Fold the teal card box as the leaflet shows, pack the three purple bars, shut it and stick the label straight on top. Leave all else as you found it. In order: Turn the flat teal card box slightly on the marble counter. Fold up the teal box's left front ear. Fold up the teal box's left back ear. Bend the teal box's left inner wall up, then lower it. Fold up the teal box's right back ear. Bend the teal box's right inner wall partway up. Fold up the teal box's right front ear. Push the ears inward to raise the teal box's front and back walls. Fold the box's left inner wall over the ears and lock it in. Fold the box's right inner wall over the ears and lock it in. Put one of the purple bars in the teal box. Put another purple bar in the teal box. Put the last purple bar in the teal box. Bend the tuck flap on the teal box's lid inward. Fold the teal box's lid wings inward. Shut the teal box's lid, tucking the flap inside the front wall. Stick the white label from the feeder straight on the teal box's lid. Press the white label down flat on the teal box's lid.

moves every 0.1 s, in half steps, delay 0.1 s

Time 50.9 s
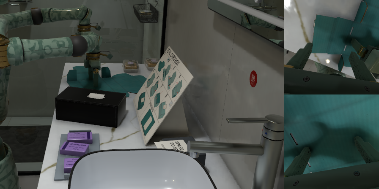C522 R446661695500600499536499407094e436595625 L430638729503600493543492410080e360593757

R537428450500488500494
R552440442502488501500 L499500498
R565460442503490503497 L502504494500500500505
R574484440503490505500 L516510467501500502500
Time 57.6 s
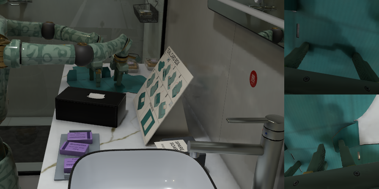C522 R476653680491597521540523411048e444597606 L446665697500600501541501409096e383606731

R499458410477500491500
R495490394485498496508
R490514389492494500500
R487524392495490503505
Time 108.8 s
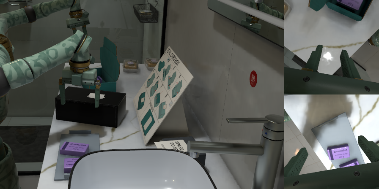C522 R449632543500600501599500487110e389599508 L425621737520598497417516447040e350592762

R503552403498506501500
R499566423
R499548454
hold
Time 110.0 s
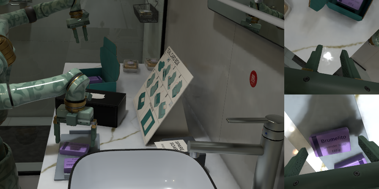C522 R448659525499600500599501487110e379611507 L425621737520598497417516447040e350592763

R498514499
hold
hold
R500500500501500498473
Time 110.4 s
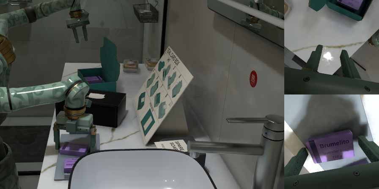C522 R448662525499600500599501487110e379612507 L425621737520598497417516447040e350592763

R500500500
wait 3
R500498500500500500494
hold
hold
R498498499
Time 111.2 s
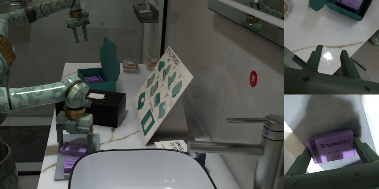C522 R448663525500600500599500487088e379612507 L425621737520598497417516447040e350592763

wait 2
R500466500
R499430502e507480498
R499406504e512470495
R498398508e518462497 Le500502500
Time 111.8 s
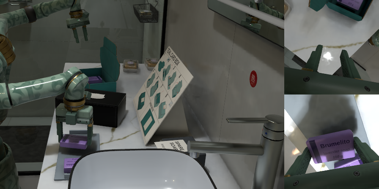C522 R448650525500600500599500487088e380608507 L425621737520598497417516447040e350591762

R499404531499496502500e525460499 Le502506501
R499416560499494502500e532450503
R496444593500492500500
R496472615502490501500
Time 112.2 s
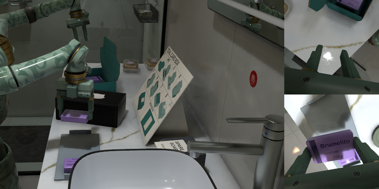C522 R448633537500600499600500490088e386599507 L425621737520598497417516447040e350592762

R497490624502488501500
R496500628502488501500
R494502629502488501500
R494502627502488501500
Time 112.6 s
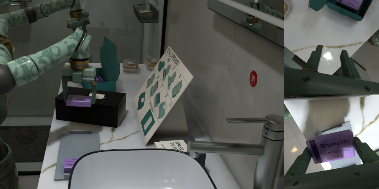C522 R447632564500600499600500499088e401595512 L425621737520598497417516447040e350592762

R494500627502488501500e595492552
R494502629502488501500e598488566
R494500627500488500500e593484573
R494500627500488500500e590484584
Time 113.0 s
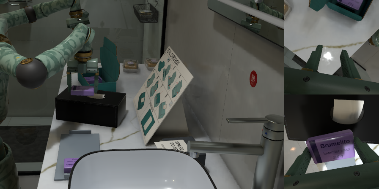C522 R447632591499600499600501508088e422593526 L425621737520598497417516447040e350592762

R494500629502488501500e584484597
R494502629502488501500e575486601
R494502627502490499500
R494500627502490499500
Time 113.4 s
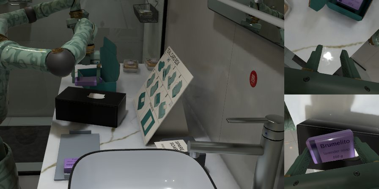C522 R446633618499600499599501516088e438590548 L425621737520598497417516447040e350592762

R494500627502488499500
R494500627502488501500
R494500627502488499500
R494502627502488499500
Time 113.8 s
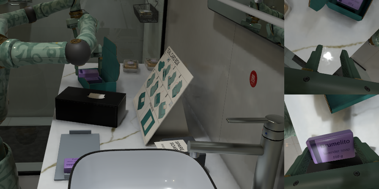C522 R445633645499600499597501525088e446588575 L425621737520598497417516447040e350592762

R494502627501488498500e501508625
R495502626501490498500e491514626
R495506626502490499500e481520624
R502516617502490499500e473526615
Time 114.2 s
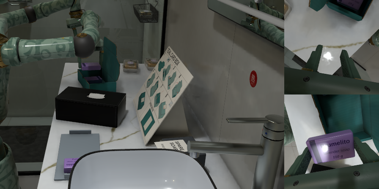C522 R444634672499600499594501533088e445590602 L425621737520598497417516447040e350592762

R516540590502492499500
R527562558
R521546527502498499500
R508516507
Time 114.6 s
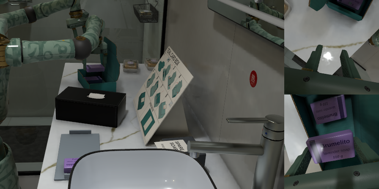C522 R449644686499600500593501537088e440598616 L425621737520598497417516447040e350592762

hold
hold
R502536501
R504570501
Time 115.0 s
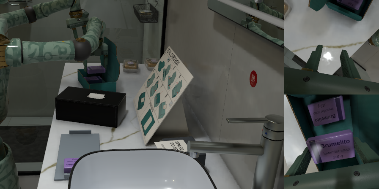C522 R449647687500600500593500537088e440600616 L425621737520598497417516447040e350592762

R502580501
R500570500
R498550499
R498530499500500500510
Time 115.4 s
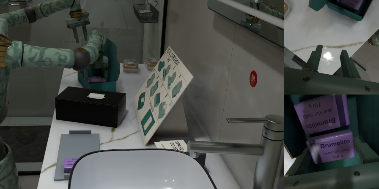C522 R449662687500600500593501537088e439610616 L425621737520598497417516447040e350592762

R498512499500500500506
hold
hold
R501492498
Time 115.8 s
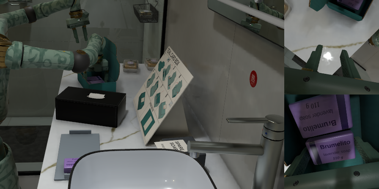C522 R449664687499600500593501537094e438611616 L425621737520598497417516447040e350592762

R501460498
R500424500
R499400498
R493392488500500500506
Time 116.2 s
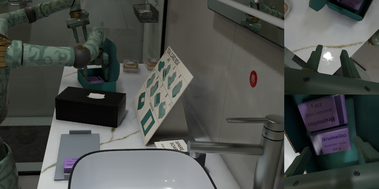C522 R449650687500600500593500537094e440603616 L425621737520598497417516447040e350592762

R482400455
R473418421500502500506
R483450393
R498480377498504501500
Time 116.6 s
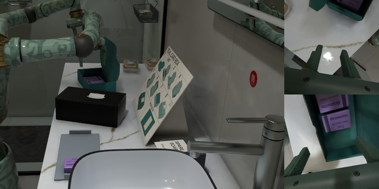C522 R446633672501600501593499536101e445591601 L425621737520598497417516447040e350592762

R507496367498506501500
R509500367499506502500e504504370
R510500365499506502500e493510371
R509500367498504501503e482508376
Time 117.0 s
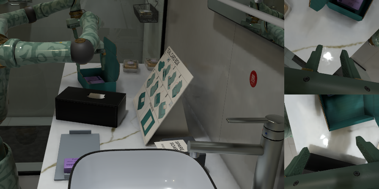C522 R447632643500600501595499532101e446591572 L425621737520598497417516447040e350592762

R509500367498504501500e469506377
R507498367498506501500e458508378
R507500367498506501500e448510383
R509502367498506501500e437506388
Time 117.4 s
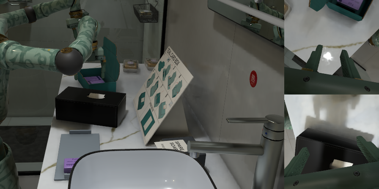C522 R449632615500600501596500528104e437593546 L425621737520598497417516447040e350592762

R509500367
R508498365498504501503
R509500367498506501500
R509502367498506499500
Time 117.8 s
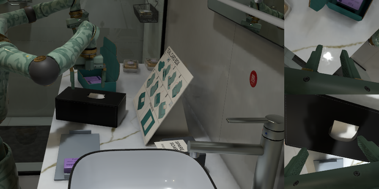C522 R451632587500600500597500525107e420594524 L425621737520598497417516447040e350592762

R508500365498506499500
R508498365498506499500
R510500365498506501500
R510500365498506501500e428506467
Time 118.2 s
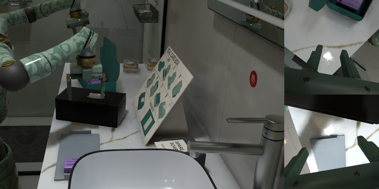C522 R453632559499600500598500521107e401594512 L425621737520598497417516447040e350592762

R509498367498506499500e440508476
R509500367e451506484
R507500367498504499500e460510486
R507502367498506499503
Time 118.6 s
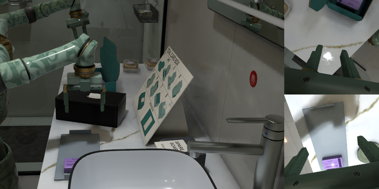C522 R455631531499600501598501518107e390596508 L425621737520598497417516447040e350592762

R508512371498506499500
R507530381
R506552400498502499500
R501566417e496526499
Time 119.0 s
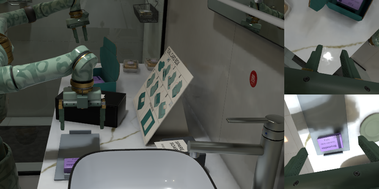C522 R457638506499600501599501515110e387598507 L425621737520598497417516447040e350592762

R499546452
R499518483
hold
hold
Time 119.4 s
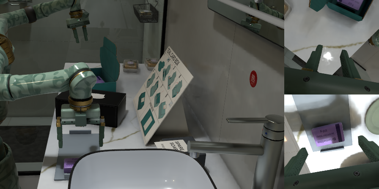C522 R457644500500600501599500515110e386601507 L425621737520598497417516447040e350592762

R494532500
R488564505
R489572503
R494566500e492518500
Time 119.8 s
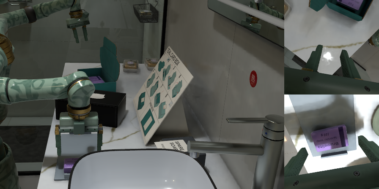C522 R455655501500600500599500515110e384603507 L425621737520598497417516447040e350592762

R498548499e496514499
R500530500e501508498
R498512499e500502500
R498504499
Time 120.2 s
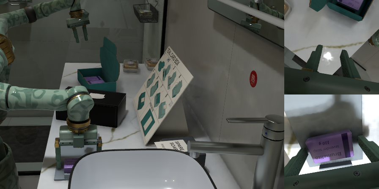C522 R454662501500600500599500515110e383605507 L425621737520598497417516447040e350592762

hold
R500498500500500500473
hold
hold
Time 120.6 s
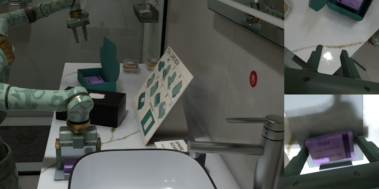C522 R455662501500600500599500515087e383605507 L425621737520598497417516447040e350592762

hold
hold
R498500499500500500494
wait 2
R499464502
R499428502
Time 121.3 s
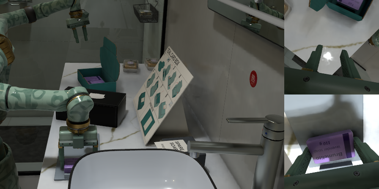C522 R455660501500600500599500515088e383604507 L425621737520598497417516447040e350592762

R499402504
R499394510e512482501
R500400537500498500500
R498416570500496500500
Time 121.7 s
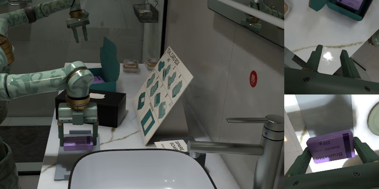C522 R455638504500600500599500515088e385600507 L425621737520598497417516447040e350592762

R496448601499496502500
R496478622499496502500
R496496630502494501500e524494505
R495500634502494501500e538496511
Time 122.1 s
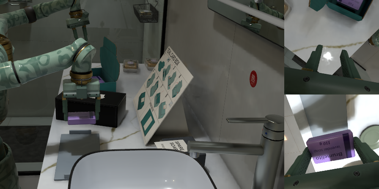C522 R454632528500600499598500519088e388596507 L425621737520598497417516447040e350592762

R495500634502494501500e546494513
R495504634e560496522
R495502634502496501500
R492502635502494501500
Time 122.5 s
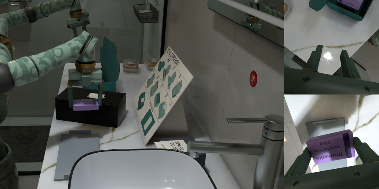C522 R453632557500600499598500522088e401595512 L425621737520598497417516447040e350592762

R494500636502494501500
R495502634502494501500
R495502634502494501500
R493500633502494501500e589496580
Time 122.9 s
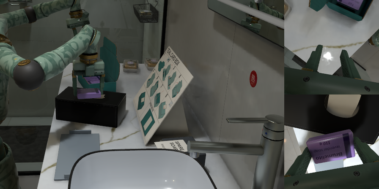C522 R453633585499600499597501526088e420595524 L425621737520598497417516447040e350592762

R493500633e585494589
R493500633502496499500e579492602
R494502636502494499500
R494500636502494501500
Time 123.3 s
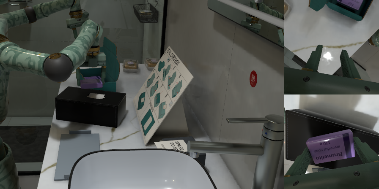C522 R452633614499600499595501530088e437593546 L425621737520598497417516447040e350592762

R493500633500494500500
R493500633501494498500
R493500633502496499500
R495500632502496499500
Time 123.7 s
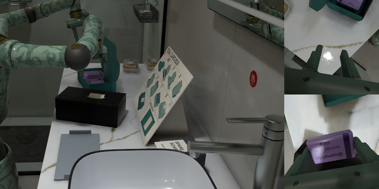C522 R451634642499600499594501533088e446592572 L425621737520598497417516447040e350592762

R495504632502494499500
R499512625e496516624
R514540596502498499500
R527564564502498499500
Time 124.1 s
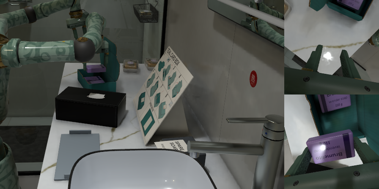C522 R452638668499600499593501536088e446595598 L425621737520598497417516447040e350592762

R523548529
R508518509
hold
hold
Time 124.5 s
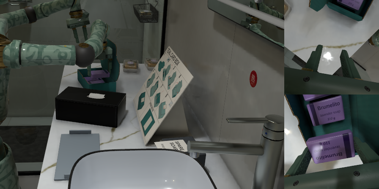C522 R455644672500600500593500537088e445600601 L425621737520598497417516447040e350592762

R502534501
R502568501
R500580500
R498570499500500500500
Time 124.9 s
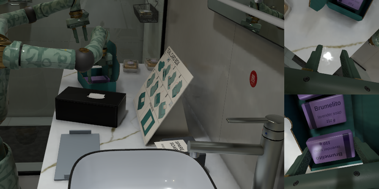C522 R455656672499600500593501537088e444608601 L425621737520598497417516447040e350592762

R498552499
R498530499500500500510
R498512499500500500506
hold
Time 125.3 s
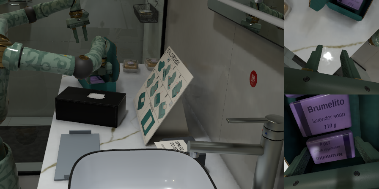C522 R455664672499600500593501537095e443613601 L425621737520598497417516447040e350592762

hold
R501492498
R501460498
R500424500 L503494497502500501503
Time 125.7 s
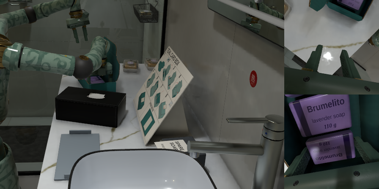C522 R455661672499600500593501537094e444611601 L425621737520598497417516447040e350592762

R501398498502500499500 L520472481506506500500
R501392490504500499500 L540450464511510497500
R503396468511500499500 L551438452514512496500
R506404450515500500485 L553438453514512496500
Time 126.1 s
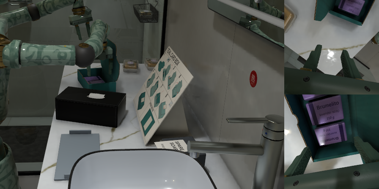C522 R456639669500600504593498537094e446597597 L432612731521598503414520453043e359585756

R519410443518500503500 L554444449513512498500
R536416442519498506468e503482430 L555452445513510498500
R553428445519498507500 L556470437509506496500
R570438453518500511482 L555488431505504497500
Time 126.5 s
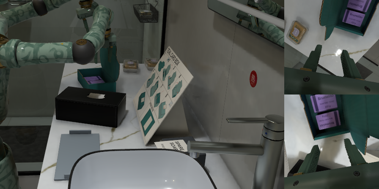C522 R463621657497598518593496537054e447592582 L445602719523597509411525462043e372577743

R584466485517500513500 L554504428
R586494512515500513500 L551512431
R554508516510500509500 L531510457
R519506507
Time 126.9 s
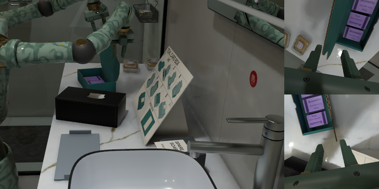C522 R479617656487595529593501537036e447592586 L455604706523597510411525463043e381576730

L496498499
hold
L500500500
hold
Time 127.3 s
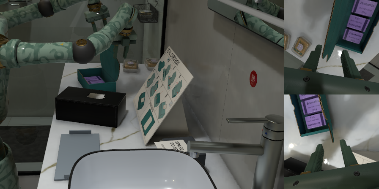C522 R479617656488595529593501537036e447592586 L455604706524597510411526463043e381577730

L502510501499500502500
L507528504498500506500
L510544507498502508500
L512548508495502509500
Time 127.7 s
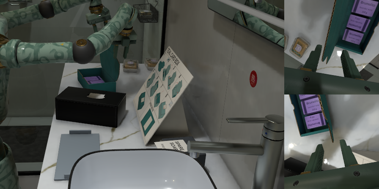C522 R479617656488595529593500537036e447592586 L456610706520598509410522463043e383580729

R498498499 L508536507
L503516503499500502500
L500502500500500500479
hold
